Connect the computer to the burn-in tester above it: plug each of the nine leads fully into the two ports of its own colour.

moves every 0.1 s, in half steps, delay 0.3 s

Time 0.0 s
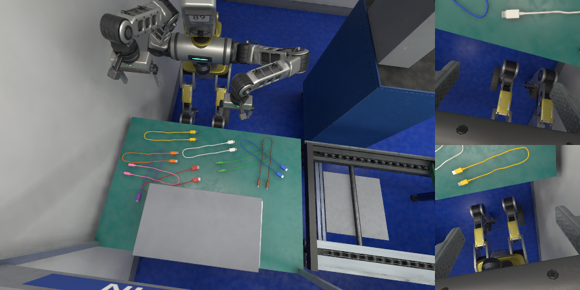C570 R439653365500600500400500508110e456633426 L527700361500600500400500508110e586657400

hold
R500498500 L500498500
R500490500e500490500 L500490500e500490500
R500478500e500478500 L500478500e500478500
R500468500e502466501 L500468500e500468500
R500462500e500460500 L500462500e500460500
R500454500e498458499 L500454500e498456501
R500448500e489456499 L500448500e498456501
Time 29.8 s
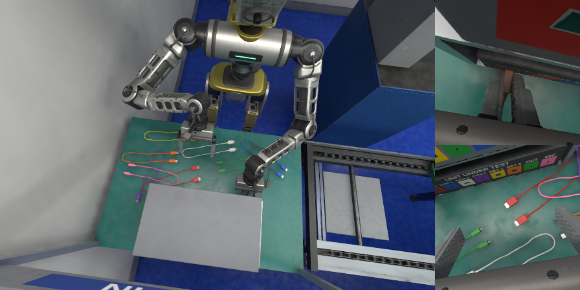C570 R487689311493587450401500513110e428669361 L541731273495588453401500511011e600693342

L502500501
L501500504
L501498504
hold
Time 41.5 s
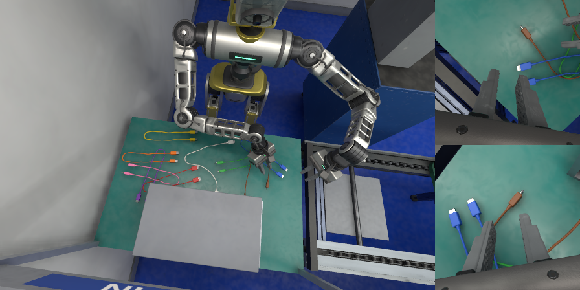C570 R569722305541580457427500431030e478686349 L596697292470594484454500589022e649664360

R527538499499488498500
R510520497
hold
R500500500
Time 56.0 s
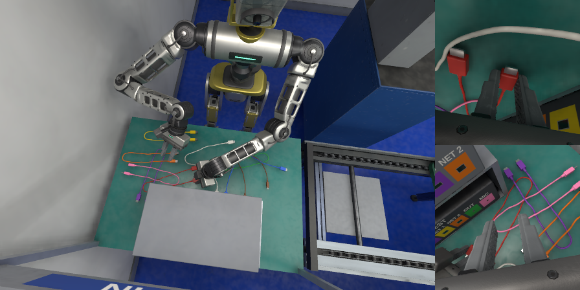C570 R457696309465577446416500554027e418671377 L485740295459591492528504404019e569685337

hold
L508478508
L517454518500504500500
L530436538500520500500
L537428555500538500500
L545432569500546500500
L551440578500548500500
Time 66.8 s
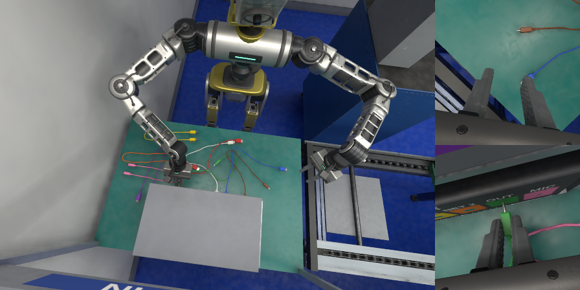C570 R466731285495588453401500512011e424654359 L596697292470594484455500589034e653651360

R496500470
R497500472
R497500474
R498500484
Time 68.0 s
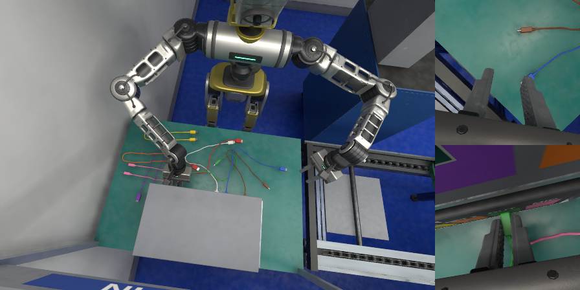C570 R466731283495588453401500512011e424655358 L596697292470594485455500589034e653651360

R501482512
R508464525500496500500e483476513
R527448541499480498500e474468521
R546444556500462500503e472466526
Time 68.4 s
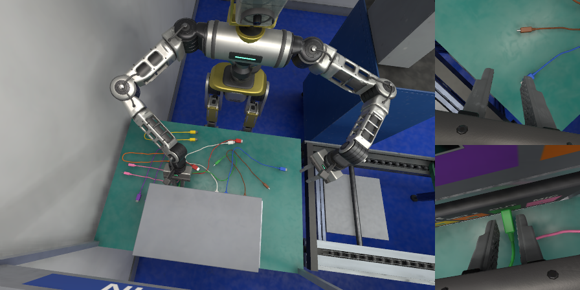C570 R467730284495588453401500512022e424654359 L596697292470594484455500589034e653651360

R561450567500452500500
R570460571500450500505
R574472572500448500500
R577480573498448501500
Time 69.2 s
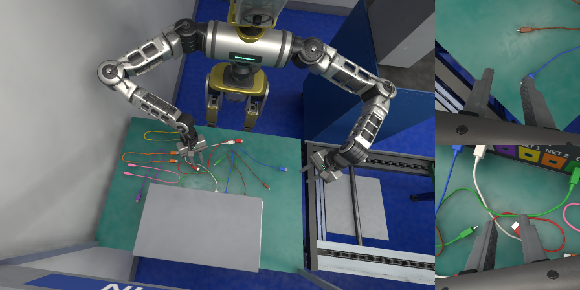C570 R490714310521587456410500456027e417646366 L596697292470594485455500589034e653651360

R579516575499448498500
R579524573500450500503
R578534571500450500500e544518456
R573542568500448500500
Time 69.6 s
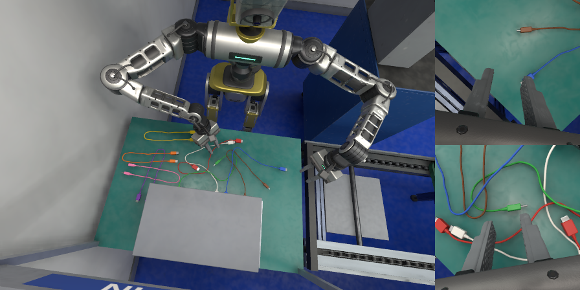C570 R510715328539587469438500422031e421647360 L596697292470594484455500589034e653651360

R566552557499450498500
R558560547501456498500
R540552529502470499500
R524538512500484500503
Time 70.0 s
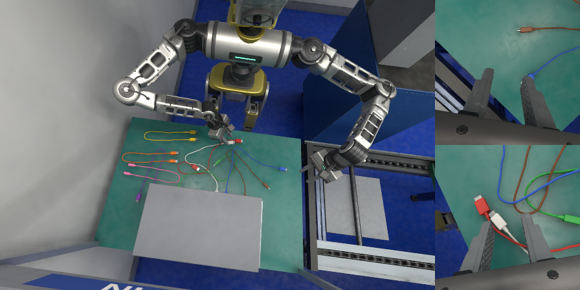C570 R524722341547587483467499406034e429650353 L596697292470594484455500589034e653651360

R512520505
hold
hold
hold
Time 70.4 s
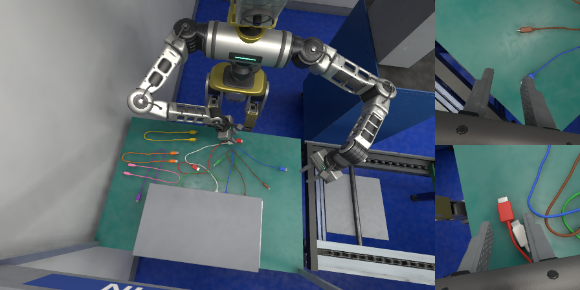C570 R532733346549587493486500401037e438657347 L596697292470594484455500589034e653651360

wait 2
R508512498501496504500
R514524498502494508500
R518530499502494508500
R516528500502494506500
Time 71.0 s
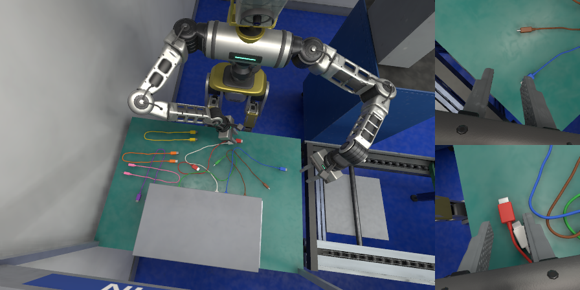C570 R533733346549587493487500401037e440658347 L596697292470594484455500589034e653651360

R512522499
R508516500
R504510499
R500504500501500502500
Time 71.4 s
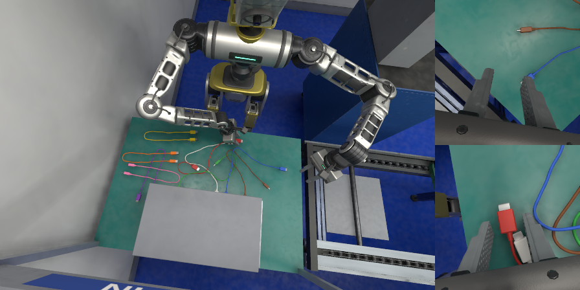C570 R536739346545589496491501400037e446660344 L596697292470594484455500589034e653651360

R500500500
R500498500500500500463
hold
hold
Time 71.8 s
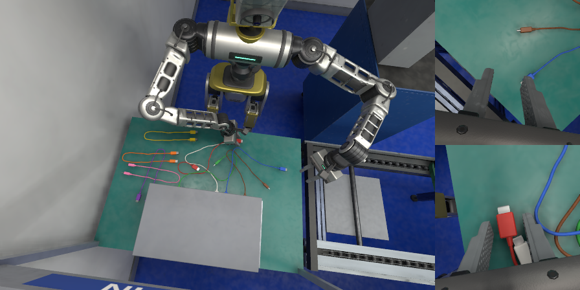C570 R537740346544590497491501400037e447661344 L596697292470594484455500589034e653651360

hold
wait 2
R501476496e500478494
R499450490500504500500e496462493
R499434471500524500500e485470500
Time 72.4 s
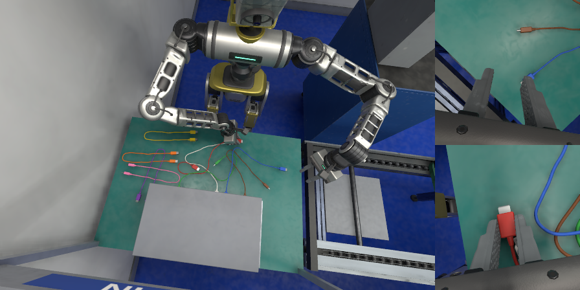C570 R537740346545589496491501400019e447661344 L596697292470594484455500589034e653651360

R498430453499546498500e485482504
R498436435498558499500e490484501
R498444420498560499500
R496456412498560499500
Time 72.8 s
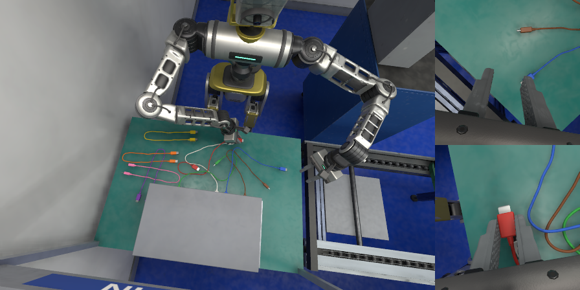C570 R536729342544589491479501402019e444654343 L596697292470594484455500589034e653651360

R495466408497560497500
R494476404497560497500
R494486404498560499500e531500486
R492498405498558499500e539500484
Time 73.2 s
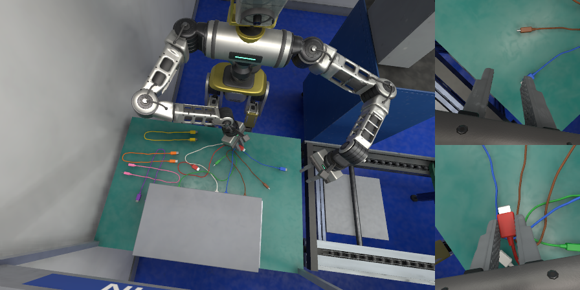C570 R536718324536589471438500421019e446653342 L596697292470594484455500589034e653651360

R492506405498558499500 L500500500
R491522407498560499500
R491536416496560501500
R490550428496556501500
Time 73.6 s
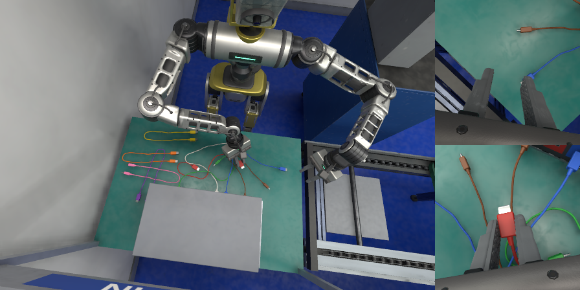C570 R534716303522588457410500456019e454654339 L596697292470594485455500589034e653651360

R491558440498552501500
R493552456498536501500
R495538474498520501500
R497522488
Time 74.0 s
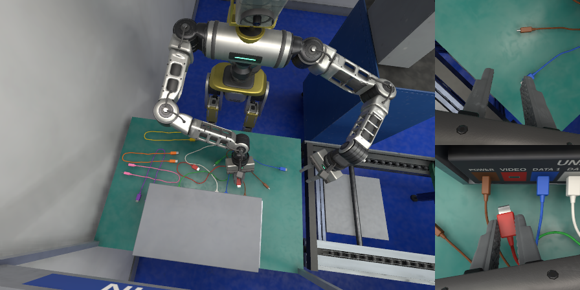C570 R532725286501587451400500498019e467662338 L596697292470594484455500589034e653651360

hold
hold
hold
R498502492498502499500
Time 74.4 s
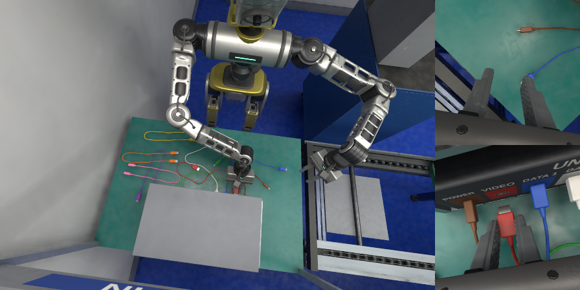C570 R531731281494587450401500512019e471665339 L596697292470594484455500589034e653651360

R498504484496502499500e506494498
R498502484498500499500e506496498
R498500486e504498499
R498500486
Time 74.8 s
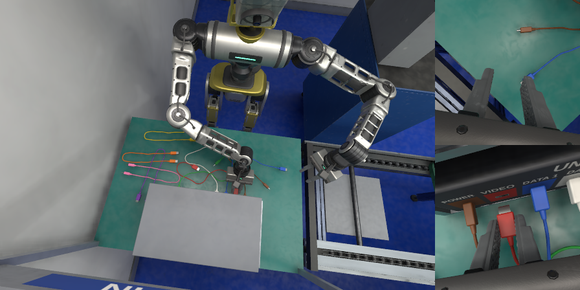C570 R531732279494586449401500512019e472665338 L596697292470594484455500589034e653651360

R500500485
R497500482
R498500476
R496500470
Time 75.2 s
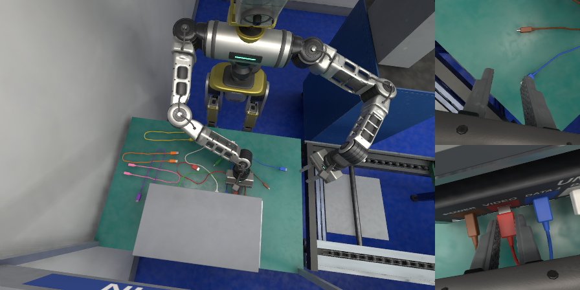C570 R530732277495586449401501512019e472665338 L596697292470594484455500589034e653651360

R496500468
R497500472
R498500476
R498500486
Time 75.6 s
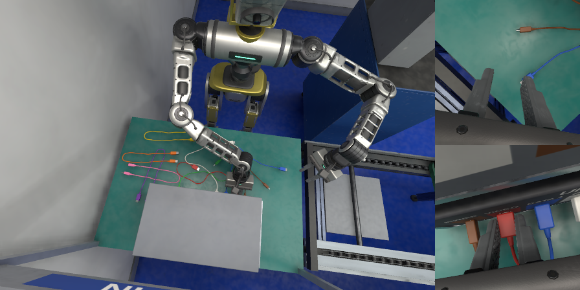C570 R530732275494587451401500512019e474665338 L596697293470594484455500589034e653651360

R499500496
R501500502
R502500506
hold
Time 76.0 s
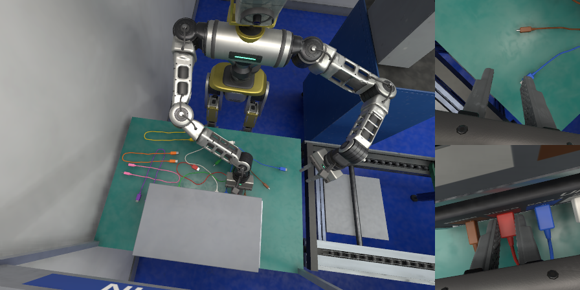C570 R530732275494586450401501512019e474665338 L596697292470594484455500589034e653651360

hold
R502500506500500500511
hold
hold
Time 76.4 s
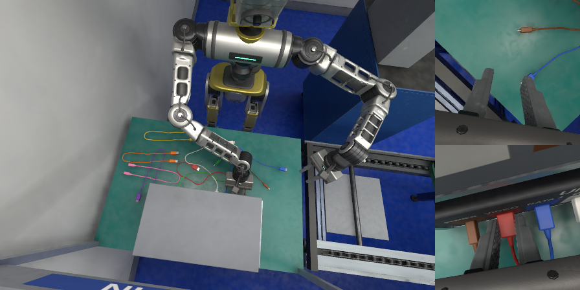C570 R530732275495586449401501512019e473665338 L596697292470594485455500589034e653651360

hold
R501496502
R495480512
R483460523500504500500
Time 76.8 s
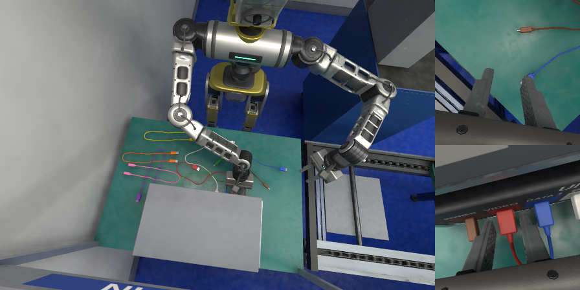C570 R530732276495586449401501512030e473665339 L596697292470594484455500589034e653651360

R455448532500518500500e450470497
R425446536500532500500e436470502
R404454535502540499500e432476507
R394464531502542499500e429482514
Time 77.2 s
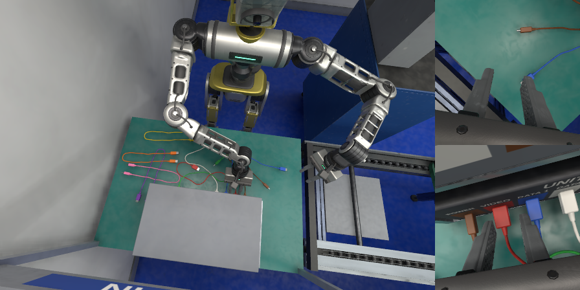C570 R526725280492586449402501518030e466661338 L596697292469594485455500589034e653651360

R388474531502542501500e431488520
R386480530501542502500e434488523
R385486528500542500500
R387490527500542500500
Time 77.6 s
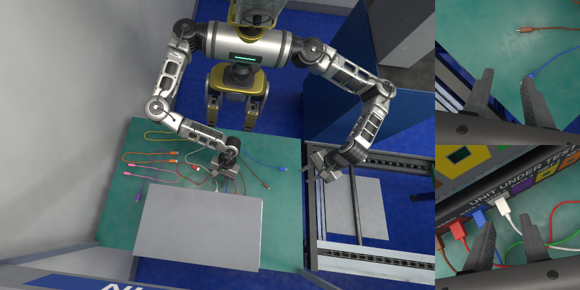C570 R504716288478586454411501546030e451657341 L596697292469594484455500589034e653651360

R387494527502542501500
R387498527502542501500e442492538
R387500527500542500500e443492542
R387504527500542500500e446496545
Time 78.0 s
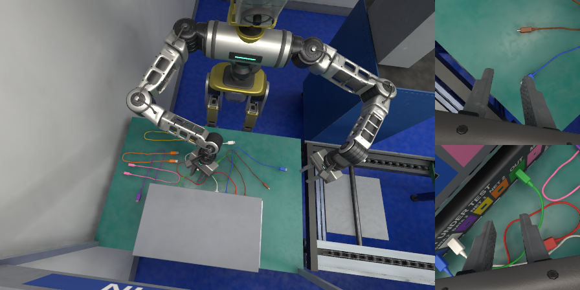C570 R479714294464586463429501571030e436656348 L596697292469594484455500589034e653651360

R388508529502542499500e450496546
R389512527502542499500e456496544
R389518527500542500500e462498543
R391524526501540502500
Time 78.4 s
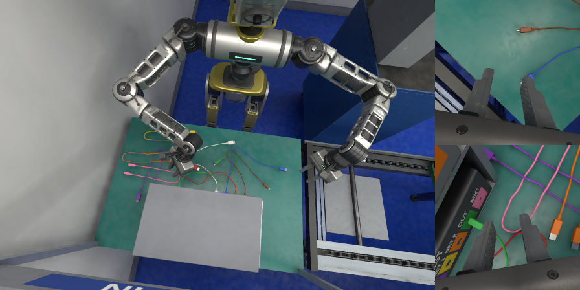C570 R458714299456586475451501587030e427655356 L596697292469594484455500589034e653651360

R393530528501540502500
R399536526500540500500
R407546522500540500500
R417552522500536500500
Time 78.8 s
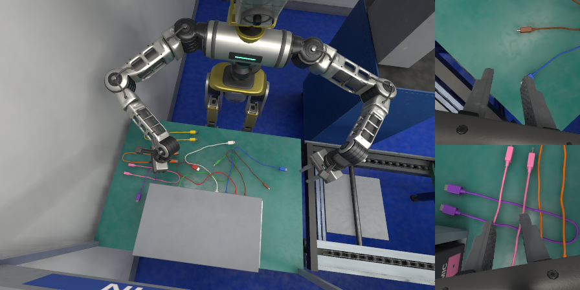C570 R431719306450586492484500599030e417655367 L596697292470594484455500589034e653651360

R440548516500524500500
R463538508500514500500
R486522502
R498506501
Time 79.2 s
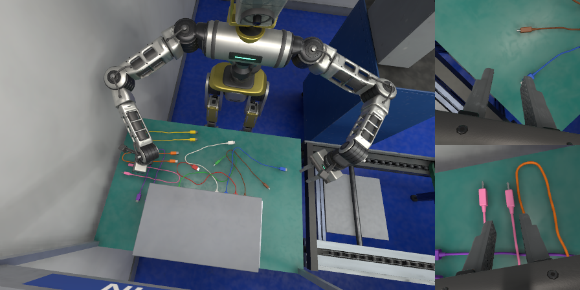C570 R413730310450587505510500599030e416659371 L596697292470594484455500589034e653651360

hold
hold
hold
hold
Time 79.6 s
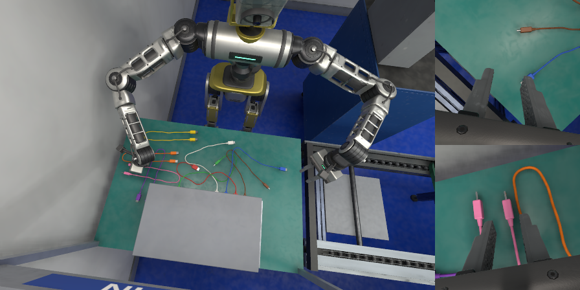C570 R412732311450587506512500599030e416660371 L596697292470594484455500589034e653651360

Re502516506
Re503528512
R500502500e505532511
Re507530511
hold
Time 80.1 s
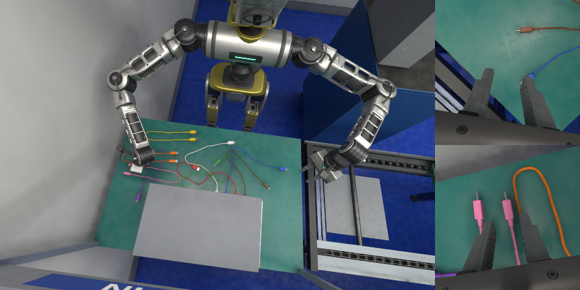C570 R412732311450587506512500599030e416663372 L596697292470594485455500589034e653651360

Re503512503
hold
hold
hold
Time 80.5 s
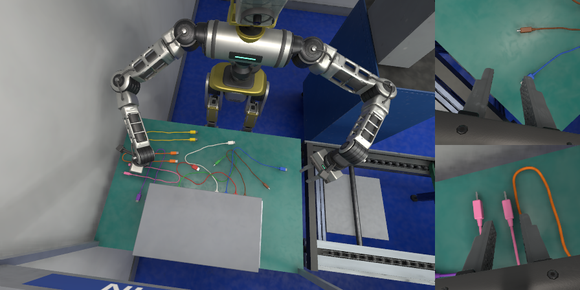C570 R412732311450587506512500599030e417667374 L596697292470594484455500589034e653651360

hold
R490510501499500496490
R482522503498500492500
R481528505498498492500
R483528505498498494500
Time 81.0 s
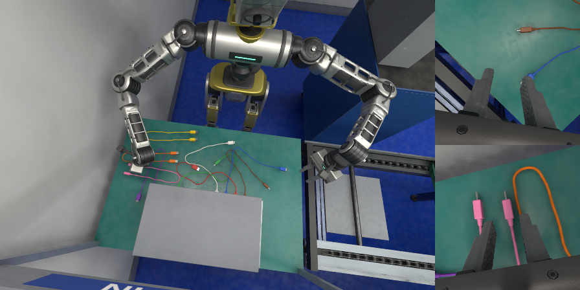C570 R412733311450587506512500599030e417668374 L596697292470594484455500589034e653651360

R486522502
R490516501
hold
hold
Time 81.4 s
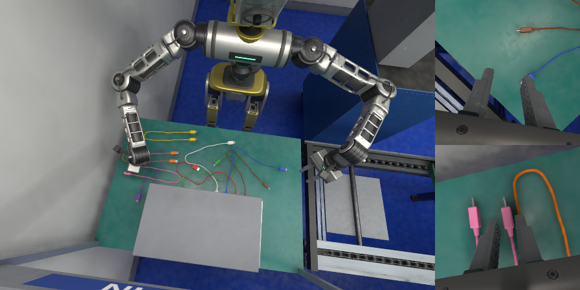C570 R407738311455589505511501599020e417669376 L596697292470594484455500589034e653651360

R500500500500500500480
hold
hold
hold
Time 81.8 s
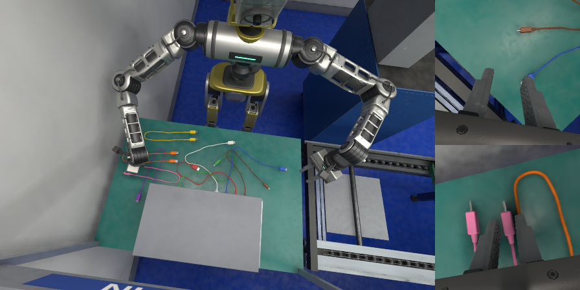C570 R407740311455589505511501599020e417669376 L596697292470594484455500589034e653651360

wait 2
R504476499
R508452498500496500500
R519436493500476500500
R532434488501456502500
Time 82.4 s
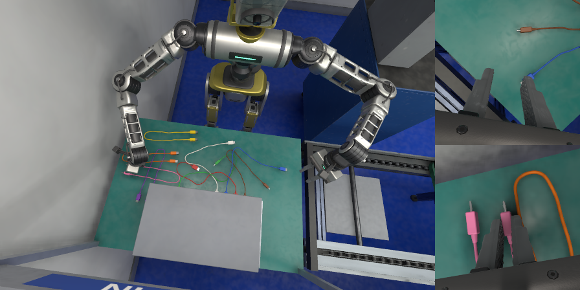C570 R407740312455589505511501599011e416669376 L596697292470594484455500589034e653651360

R547438482501444502500
R557446479501442502500
R566456477501442502500e492478502
R572464475501442502500
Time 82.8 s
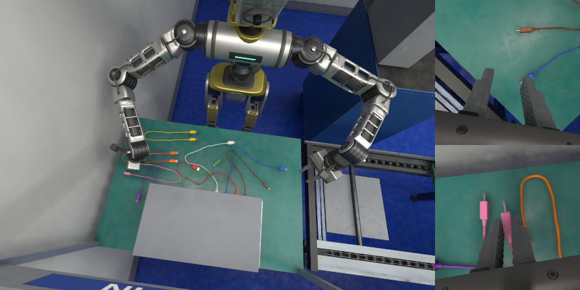C570 R412726309454589494489501599011e413663380 L596697292470594484455500589034e653651360

R576474474500442500500
R580486475500442500500
R582498475498442501500
R584508472498442501500
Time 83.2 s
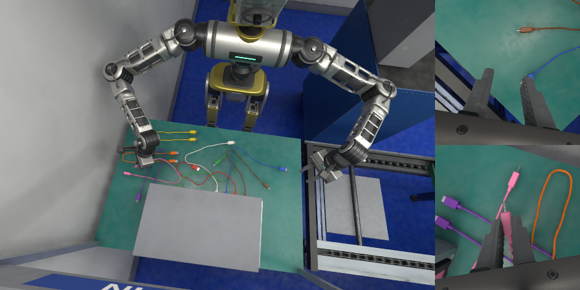C570 R427717304460588475447500585011e412660379 L596697292470594484455500589034e653651360

R579524471498440501500
R572538473498442501500
R558550475498444501500e510512489
R543556474498448501500
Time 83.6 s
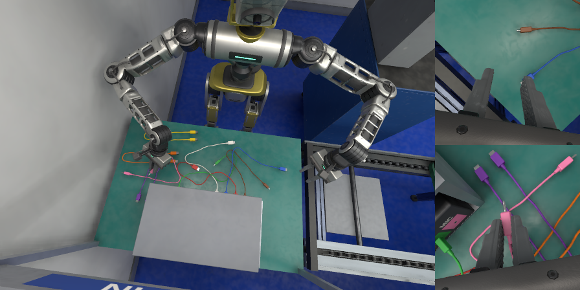C570 R442716299472588461419500559011e413662377 L596697292470594484455500589034e653651360

R525550477498464501500
R510538483498480501500
R504520491
hold
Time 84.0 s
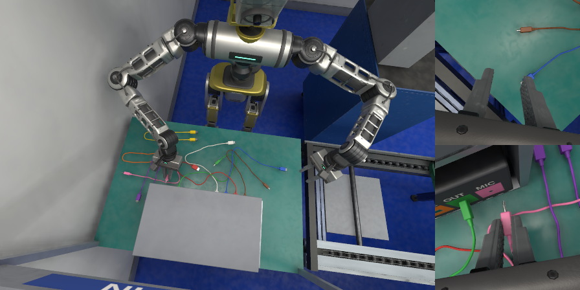C570 R456728293491587451401500517011e416666374 L596697292470594484455500589034e653651360

hold
hold
hold
hold
